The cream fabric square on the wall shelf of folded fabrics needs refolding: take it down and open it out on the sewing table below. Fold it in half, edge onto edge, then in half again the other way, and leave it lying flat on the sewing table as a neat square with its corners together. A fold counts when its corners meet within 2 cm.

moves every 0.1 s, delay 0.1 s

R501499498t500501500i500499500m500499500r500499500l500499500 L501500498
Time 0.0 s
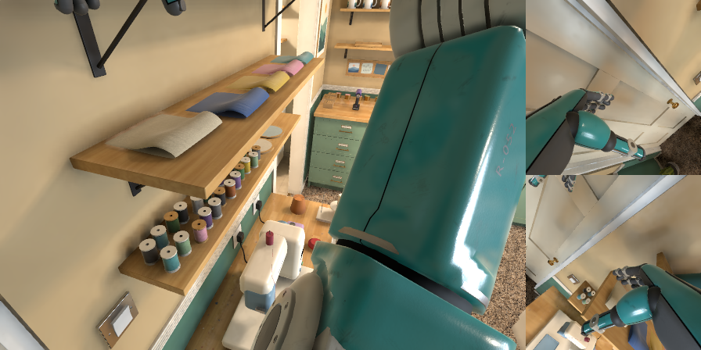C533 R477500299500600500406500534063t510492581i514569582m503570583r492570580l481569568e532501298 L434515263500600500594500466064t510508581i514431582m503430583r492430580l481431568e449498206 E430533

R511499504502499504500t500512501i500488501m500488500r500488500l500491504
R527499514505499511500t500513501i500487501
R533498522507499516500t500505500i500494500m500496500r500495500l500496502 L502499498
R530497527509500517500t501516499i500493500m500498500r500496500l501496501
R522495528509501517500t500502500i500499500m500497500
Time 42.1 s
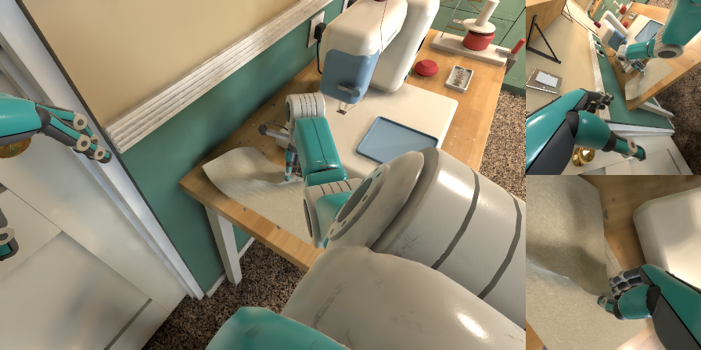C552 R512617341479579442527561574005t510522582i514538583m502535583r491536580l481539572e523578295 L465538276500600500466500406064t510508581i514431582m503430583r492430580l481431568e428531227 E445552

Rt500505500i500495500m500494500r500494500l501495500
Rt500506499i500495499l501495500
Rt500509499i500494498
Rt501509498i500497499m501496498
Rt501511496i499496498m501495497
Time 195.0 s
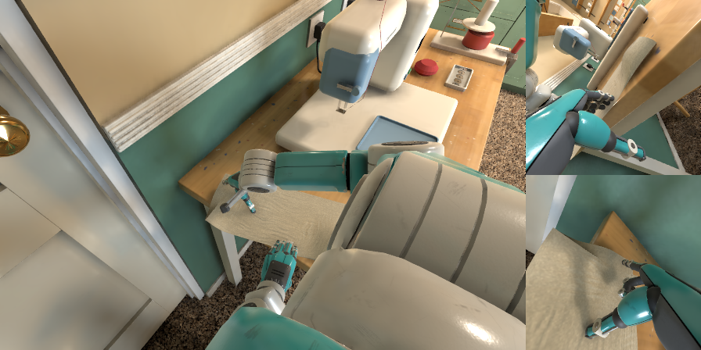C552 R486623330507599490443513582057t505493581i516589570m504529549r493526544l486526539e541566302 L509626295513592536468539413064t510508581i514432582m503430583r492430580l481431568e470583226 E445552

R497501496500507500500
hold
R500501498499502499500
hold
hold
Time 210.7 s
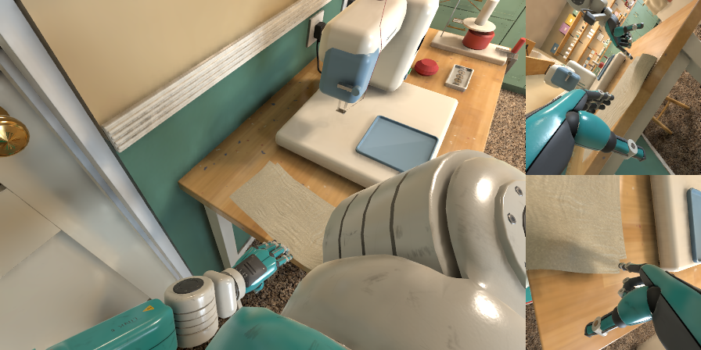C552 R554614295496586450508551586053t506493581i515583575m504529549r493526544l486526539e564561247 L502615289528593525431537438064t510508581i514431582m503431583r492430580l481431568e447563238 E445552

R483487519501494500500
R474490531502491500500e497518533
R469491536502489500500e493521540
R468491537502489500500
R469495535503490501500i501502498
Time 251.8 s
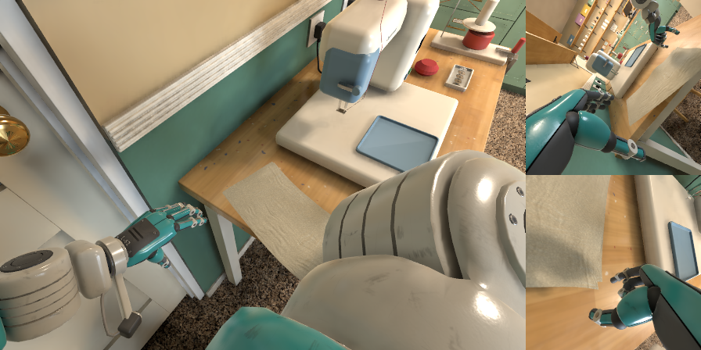C552 R550614302500594465501535594027t510506582i510557583m504529549r494527544l486526539e563561247 L470589292526591531440541431064t510508581i514431582m503431583r492430580l481431568e429538230 E445552

R495509494506506500500
R495511494507506500500
R497510495505504500500
R499509497
R500508498
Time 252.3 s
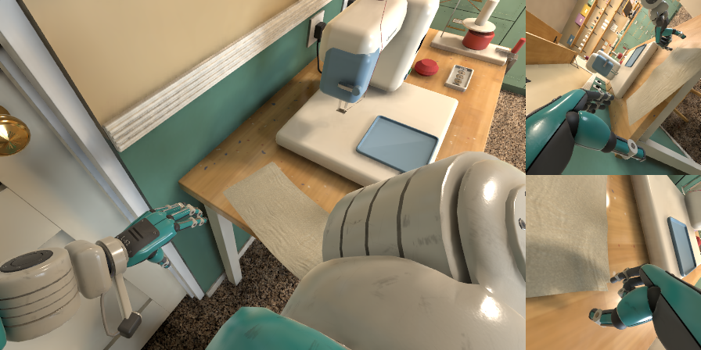C552 R548619300498596473508527596027t510506582i510557583m504529549r494527544l486526539e559564242 L471589292526591531440541431064t510508581i514431582m503431583r492430580l481431568e429538230 E445552

R501505499
R502503497
R503503495
R505503494
R505503494
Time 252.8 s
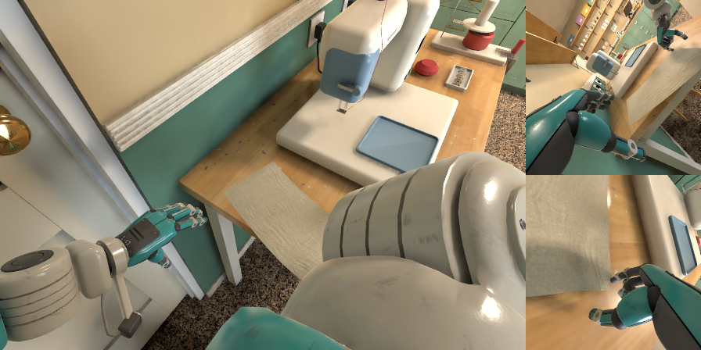C552 R549620299498597474508526596027t510506582i510556583m504529549r494527544l486526539e559565242 L471589292527591531440541431064t510508581i514431582m503431583r492430580l481431568e429538230 E445552

R506503494499501500500
R506503494
R505503494e504495500
R504503495
Ri499500500
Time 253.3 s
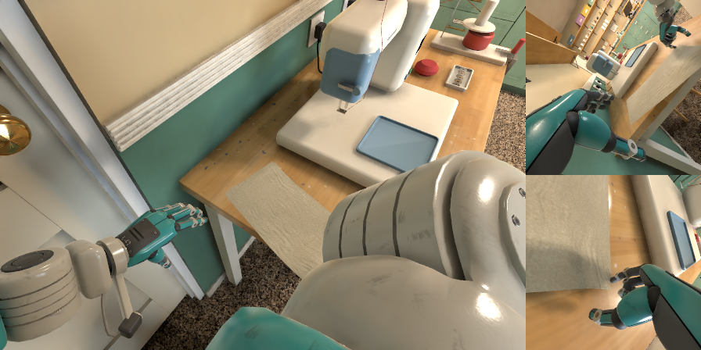C552 R551620298498597475509525596027t510506582i510556583m504529549r494527544l486526539e559563240 L471589292527591531440541431064t510508581i514431582m503431583r492430580l481431568e429538230 E445552

hold
hold
R501502496
R501502494i499501500e502496500
R501502493e504494500
R501502492e504494500
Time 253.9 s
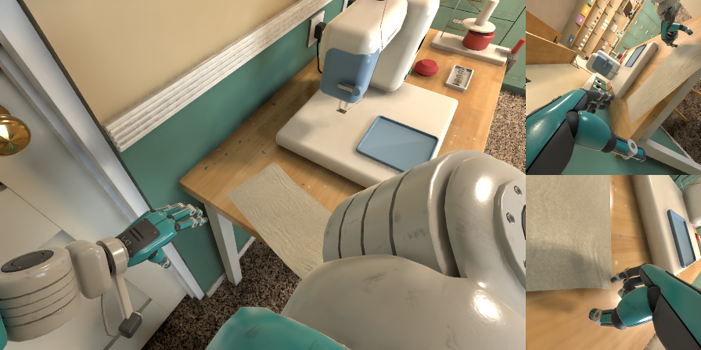C552 R551620296498597475509526596028t510506582i509557583m504529549r494527544l486526539e560561240 L471590292526591531440541431064t510508581i514431582m503431583r492430580l481431568e429538230 E445552

R500502492
R500502493i501498500
R500502495i501497500
hold
R501502497i501497501
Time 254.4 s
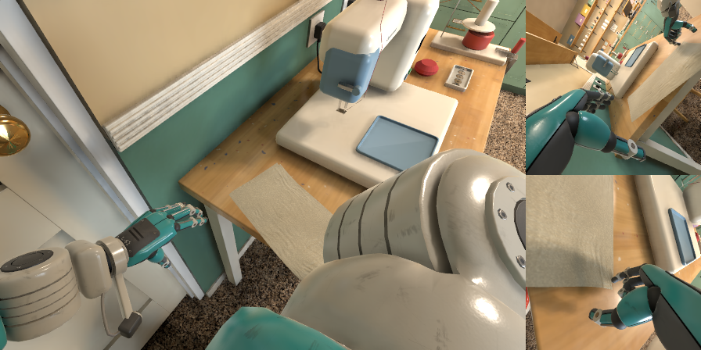C552 R551620294498597474509526596027t510506582i509557582m504529549r494527544l486526539e560559238 L471589292526591531440541431064t510508581i514431582m503431583r492430580l481431568e429538230 E445552

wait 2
Ri501498501
hold
R500499499499499500500t500495500i502504501
R499492500i502505500
R494486505502496500500
R487484512507491500500i500502499
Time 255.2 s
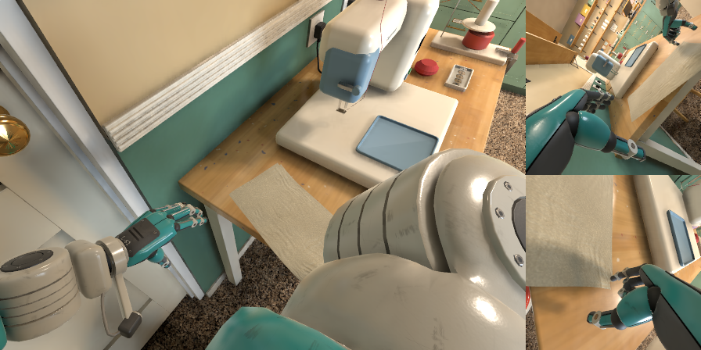C552 R550618294498597474508526596033t510502582i511560583m504529549r494527544l486526539e561558238 L471589292526591531440541431064t510508581i514431582m503431583r492430580l481431568e429538230 E445552

R481486518511488501500i499501500
R479490520513488502500i499500500
R479493519515489503500
R479496518516491504500
R478498518516492505500
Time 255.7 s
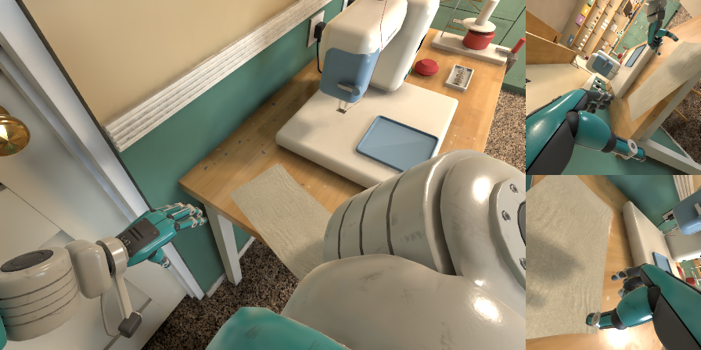C552 R541613303499600493489507599035t510500582i510561583m504529549r494527544l486526539e561560240 L471589292526591531440541431064t510508581i514431582m503431583r492430580l481431568e429538230 E445552

R478498518516492505500
R481498515517492505500
R484499510517493506500
R488500503516493506500
R491500498516493505500
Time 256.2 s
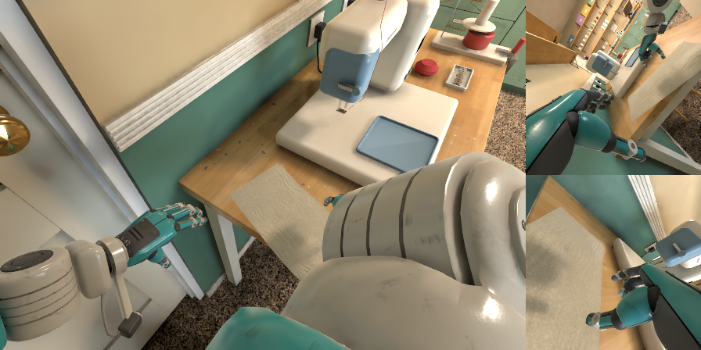C552 R530612313489597522476476594035t510500582i510561583m504529549r494527544l486526539e557566241 L471589292526591531440541431064t510508581i514431582m503431583r492430580l481431568e429538230 E445552

R493500495517494505500
R493500494517494506500
R495500488516494506500
R500500478514494505500
R505500467513494504500e507484492
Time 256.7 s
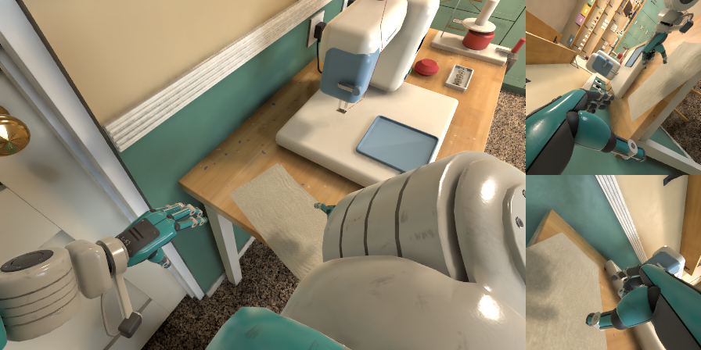C552 R526612310475584549469445578035t510500582i510561583m504529549r494527544l486526539e557565239 L471589292526591531440541431064t510508581i514431582m503431583r492430580l481431568e429538230 E445552

R509500459512495504500e511480496
R511500456512496504500e508483496
R512501456512496504500e498490489
R510503459510496504500
R508508464506498503500e496502496
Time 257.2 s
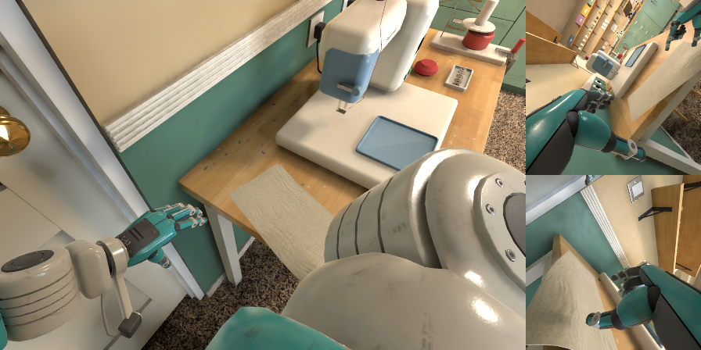C552 R530613289465570563468428561035t510500582i510561583m504529549r494527544l486526539e559557235 L470590292526591531440541431064t510508581i514431582m503431583r492430580l481431568e429538230 E445552

R508512471503500501500e499506503
R509516476e499509506
R507513483e498509505
R503506492e499505503
Re500501501
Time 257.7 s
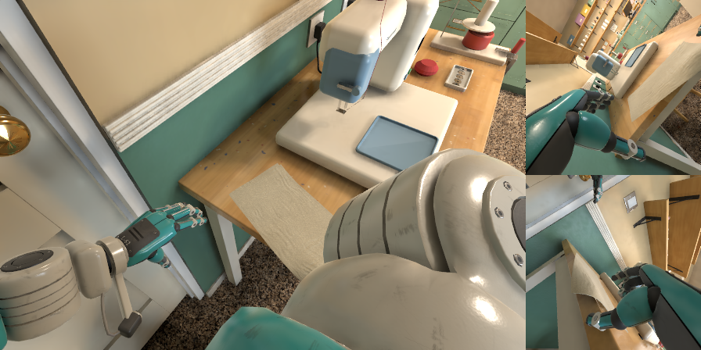C552 R534619277463566565468425558035t510500582i510561583m504529549r494527544l486526539e558560235 L470590292526591531440541431064t510508581i514431582m503431583r492430580l481431568e429538230 E445552

R500500499
hold
Ri500501500
Rt500498500i501503500m500500507r500499503l501500501
Rt500495500i502505500m499509522r499500515l501498510
Rt500493499i503506499m498529531r498517532l499507526
Rt500494499i503505499m499538524r498536532l495528530
Rm500531511r499542519l494541518
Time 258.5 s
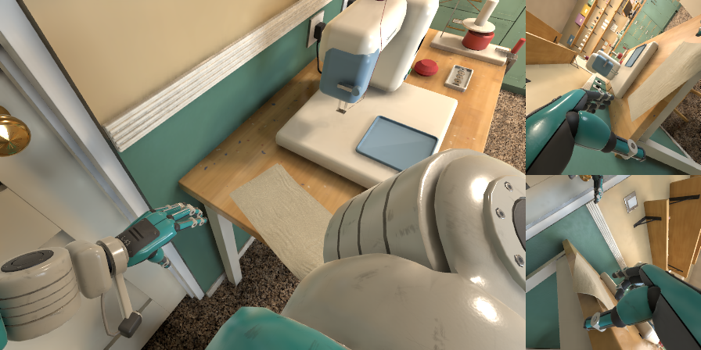C552 R534619277463566565468425558046t510496582i512567583m503538572r493527562l487524552e558560236 L470590292526591531440541431064t510508581i514431582m503431583r492430580l481431568e429538230 E445552

Rm500517502r500527505l497533503
Rm500506500r500513499
Rm500502499l500507496
R498502502t500507501i500488501m500489499r500490499l500495502
R494506508l500495502
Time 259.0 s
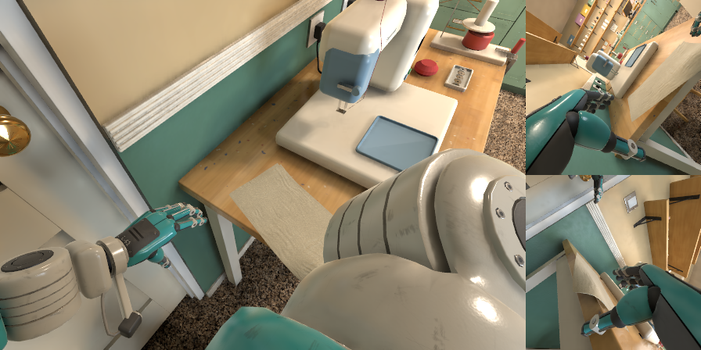C552 R534619277463566565468425558063t510492581i514570582m503570583r492569581l482564570e558560236 L470590292526591531440541431064t510508581i514431582m503431583r492430580l481431568e429538230 E445552

R491508511t500506501i500496500m500495500
R490508512t500504500i500498499m500497500
R490505512501500500500t500504500
R490502511i500498500
R490499510i500498500
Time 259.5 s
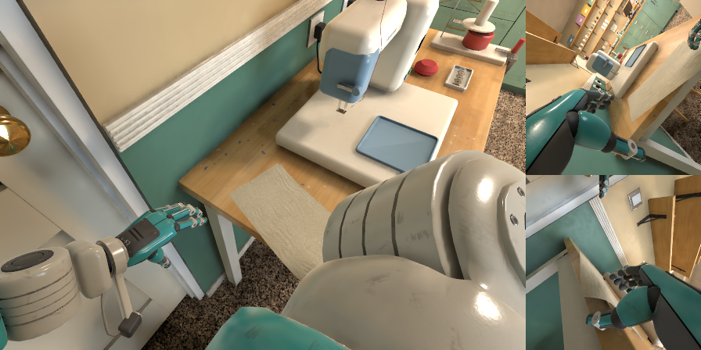C552 R530623282463566565468425558047t510501582i514558583m503559583r492558580l482558572e556564238 L470590292526591531440541431064t510508581i514431582m503431583r492430580l481431568e429538230 E445552

R491497510t500507500i500495500m500497500
R494494507t500502500i500498500m500499500r500494500l500497500
R497490503t500500499i500502500m500501500r499500500l500498500
R499487500t500498500m500501500r500501500l500502499
R500485499m500501500r500503500l499504499
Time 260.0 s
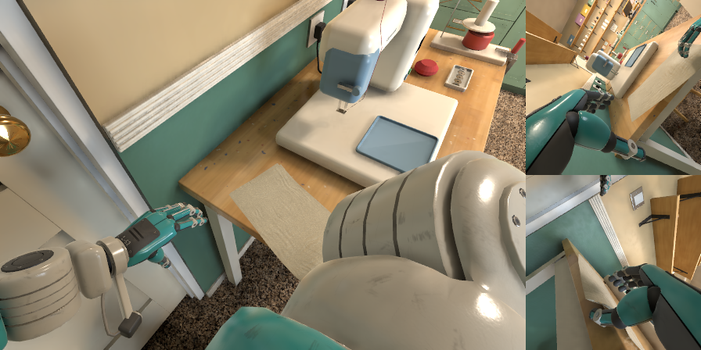C552 R526620287463566566468425558041t510505582i514556583m503557583r492555580l483555573e557564238 L471590292526591531440541431064t510508581i514431582m503431583r492430580l481431568e429538230 E445552

R500488499
Rl499503499
hold
hold
hold
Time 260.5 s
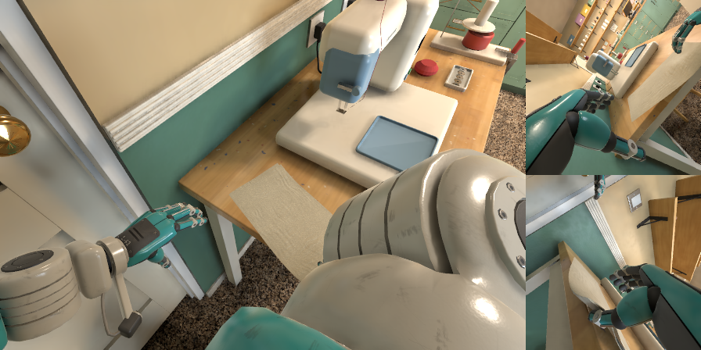C552 R525616287463566566468425558044t510504582i514558583m503558583r492558580l482558572e558561236 L471590292526591531440541431064t510508581i514431582m503431583r492430580l481431568e429538230 E445552

hold
R501500499
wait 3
R502501503
R504501506
R506500507
R508500506
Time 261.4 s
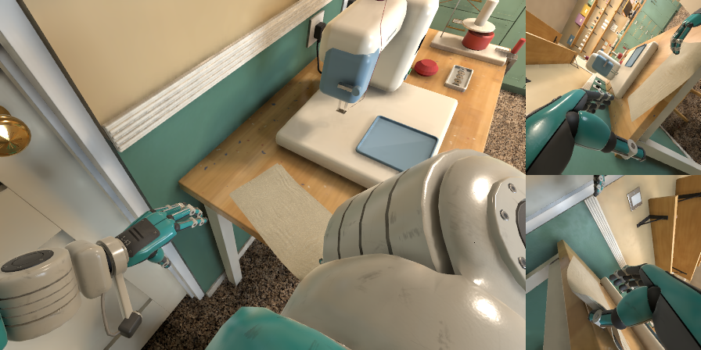C552 R526616289463566565468425558044t510504582i514558583m503558583r492558580l482558572e558561237 L471590292526591531440541431064t510508581i514431582m503431583r492430580l481431568e429538230 E445552

R509500506
R508500506
R508500506
R508500506
hold
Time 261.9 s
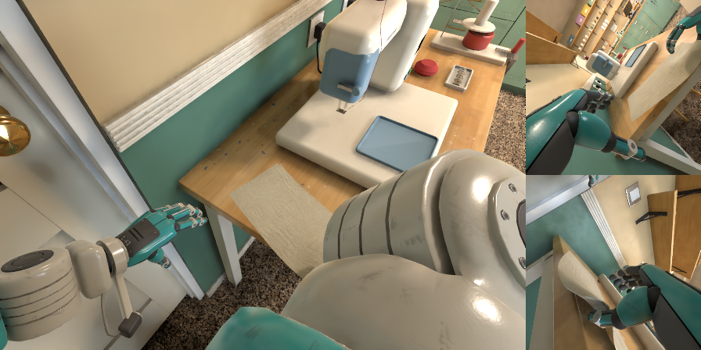C552 R530617292463566566468425558044t510504582i514558583m503558583r492558580l482558572e560561240 L470590292526591531440541431064t510508581i514431582m503431583r492430580l481431568e429538230 E445552

R502499500
hold
hold
R503500501
R506500502
R507500502
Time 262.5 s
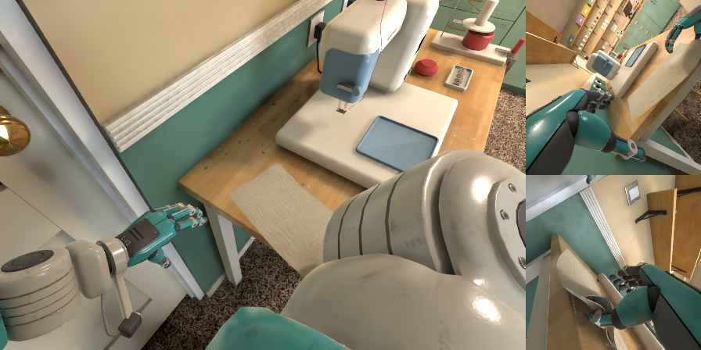C552 R532616293463566566468425558044t510504582i514558583m503558583r492558580l482558572e561561241 L470590292526591531440541431064t510508581i514431582m503431583r492430580l481431568e429538230 E445552

R507500502
R507500503
R507500503
hold
hold
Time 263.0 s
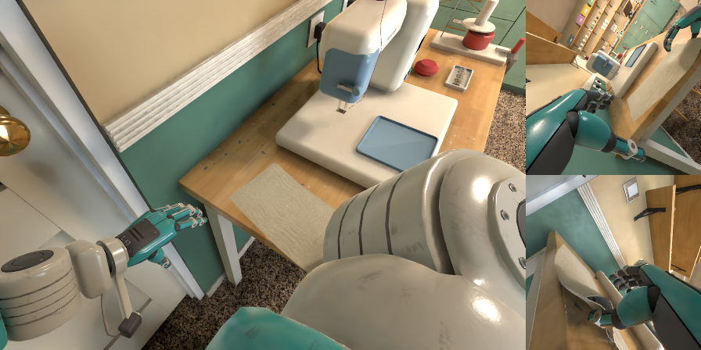C552 R535617295463566566468425558044t510504582i514558583m503558583r492558580l482558572e562561243 L470590292526591531440541431064t510508581i514431582m503431583r492430580l481431568e429538230 E445552

hold
R500499498500495500500t500502500i500496500m500496500r500496500l500500499
R500499498500489500500t500503500i500494500m500495500r500495500l500497500
R500499498500487500500t500503500m500495500r500495500l500497500
R500499498500487500500t500503500i500497500m500496500r500497500l499499499
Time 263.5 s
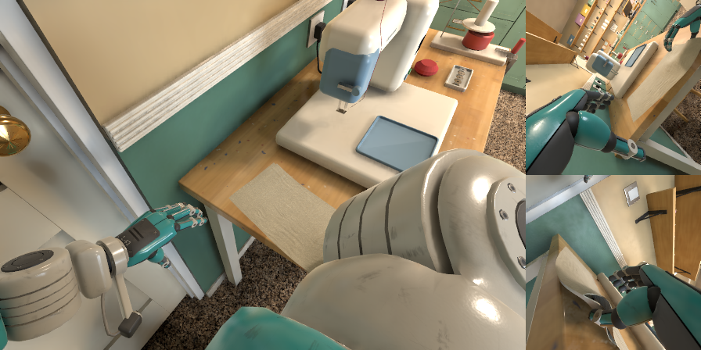C552 R536617295460566564465425556041t510505582i514556583m503556583r492556580l482556573e563560245 L471590292526591531440541431064t510508581i514431582m503431583r492430580l481431568e429538230 E445552

R500499498500488500500t500503500r500498500l499501499
R500499498500489500500t500503500l499502498
R500499498500493500500t500503500i500497500m500499500r500493500l500495498
Rt500509498i500493499m500497499r500493500l500493498
Rt500501500i500501500m500501500r500501500l500502499
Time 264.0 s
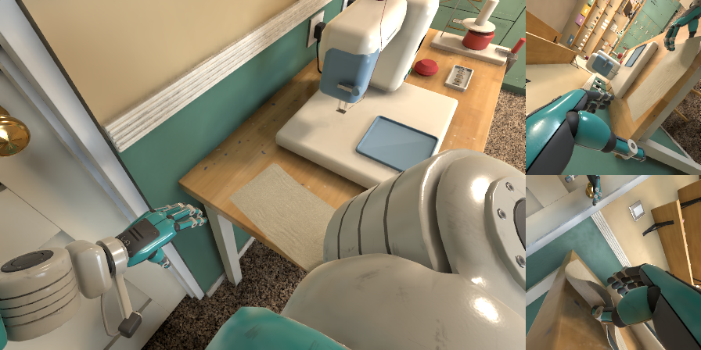C552 R535616294447566553454425547031t510510582i514551583m503551583r492550580l482551573e566559251 L470590292526591531440541431064t510508581i514431582m503431583r492430580l481431568e429538230 E445552

Ri500503500m500501500
hold
hold
Rt500505500i500497500m500497500r500496500l500495500
Rt500506499i500495500m500496500r500495500l500494500
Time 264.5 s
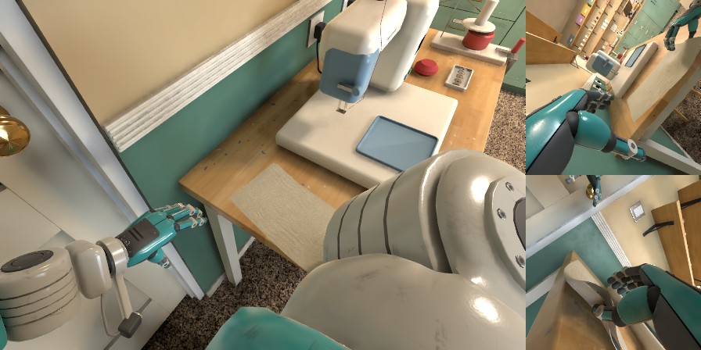C552 R535616294447566553454425547030t510511582i514551582m503551582r492551580l482553572e566559252 L470590292526591531440541431064t510508581i514431582m503431583r492430580l481431568e429538230 E445552

R501500498t500506499m500496500r500495500l500494500
Rt500505500i500496500m500496500r500495500l500495500
Ri500496500m500496500r500495500l500495500
Rt500503500i500496500m500496500r500495500l500495500
Rt500504500i500496500m500496500r500495500l500495500
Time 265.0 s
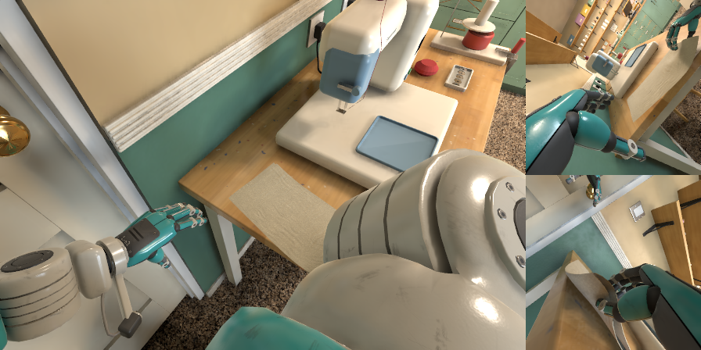C552 R535616294447566553454425547017t510518582i514545583m503545582r492543580l482544572e566559251 L470590292526591531440541431064t510508581i514431582m503431583r492430580l481431568e429538230 E445552

Rt500504500i500496500m500496500r500494500l500496500
Rt500504500i500496500m500496500r500494500l500496500
Rt500505500i500496500m500495500r500494500l500495500
Rt500505500i500496500m500495500r500494500l500495500
Rt500505500i500495500m500495500r500494500l500495500
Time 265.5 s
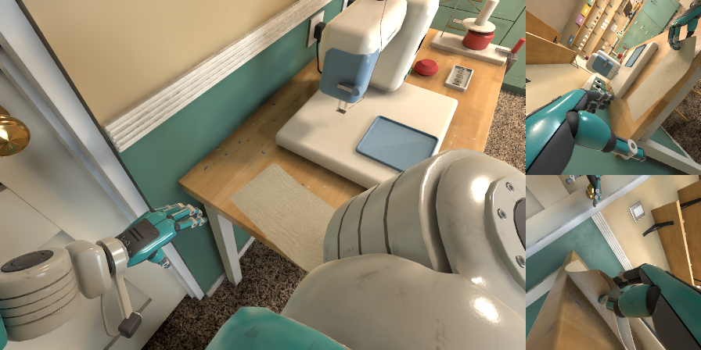C552 R535616294447566553454425547003t510525582i514538583m503538583r491534581l481536572e566559251 L470590292526591531440541431064t510508581i514431582m503431583r492430580l481431568e429538230 E445552

Rt500505500i500495500m500495500l501495500
Rt500507499i500494499m500495500
Rt500508499i500493498m500495500
Rt500504499i499492498m500494500r501498499
Rt500513496m500496498
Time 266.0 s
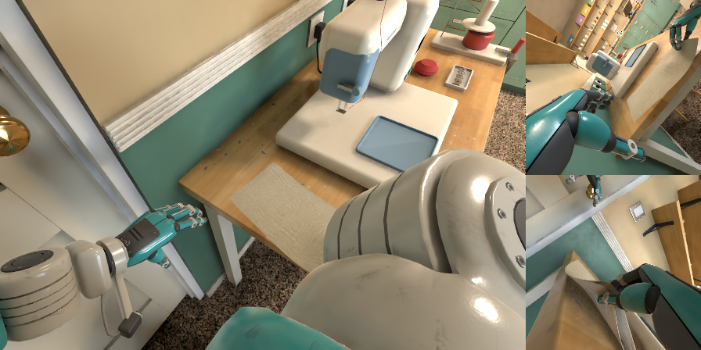C552 R535616294447566553454425547001t510524584i515535584m502533584r491530581l482530572e566559251 L470590292526591531440541431064t510508581i514431582m503431583r492430580l481431568e429538230 E445552

Rt501520494i498490496m501494497
Rt502525491i498489495m501494496
hold
R501499499
R501499498t502525491m501492496
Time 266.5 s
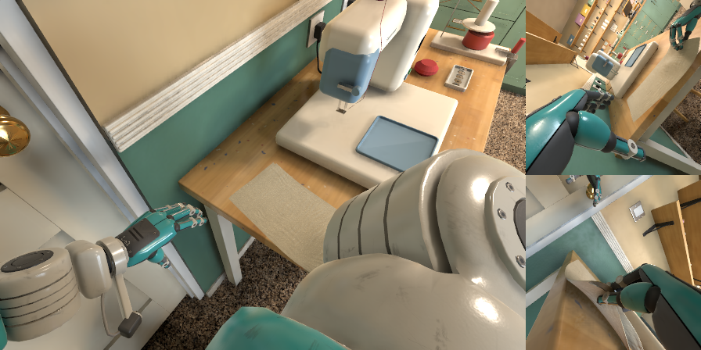C552 R535616294447566553454425547000t510523584i516532583m503532584r491531582l482530572e566559251 L470590292526591531440541431064t510508581i514431582m503431583r492430580l481431568e429538230 E445552

hold
R501500498
hold
hold
R501499498
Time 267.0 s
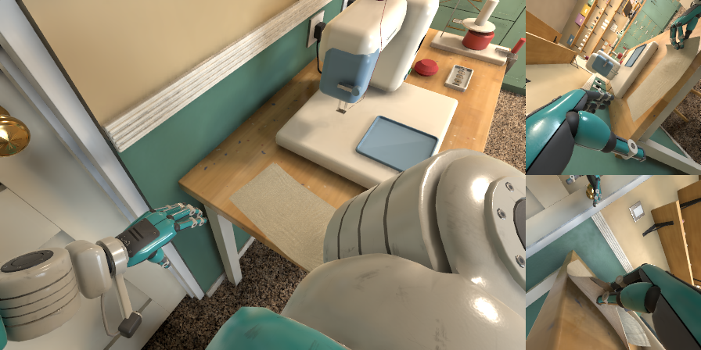C552 R536616294447566553454425547000t510522584i517532583m501532584r491531582l482530572e566559251 L470590292526591531440541431064t510508581i514431582m503431583r492430580l481431568e429538230 E445552

hold
hold
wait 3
R497490501501500500500
R494480504502501501500e500491484
R493477506503502503500e495494477
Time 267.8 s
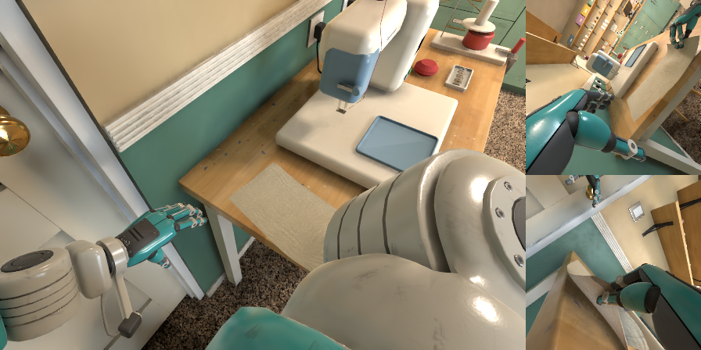C552 R535615294447566553454425547000t510522584i517532583m501532584r491531582l482530572e566558251 L470590292526591531440541431064t510508581i514431582m503431583r492430580l481431568e429538230 E445552

R492478508504503503500e493498479
R489480510503503503500e495499487
R486483512503503503500
R485485513502503501500
R484487514500503500500
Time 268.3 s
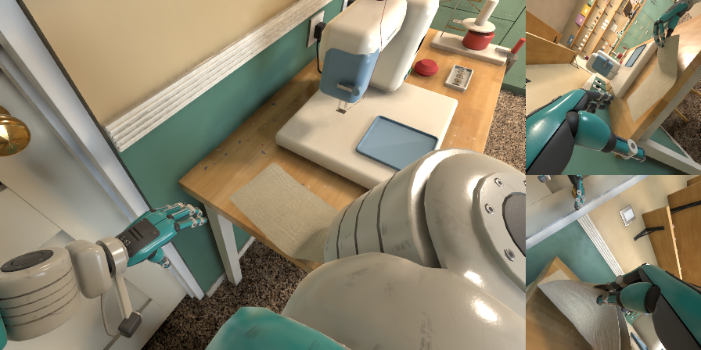C552 R530604299447561559460420545000t511522584i517532583m501532584r491531582l482530572e564556242 L470590292526591531440541431064t510508581i514431582m503431583r492430580l481431568e429538230 E445552

R483489515498502498500
R483490516496502497500
R482491516495501496500
R481493516494500495500
R481495517494500494500
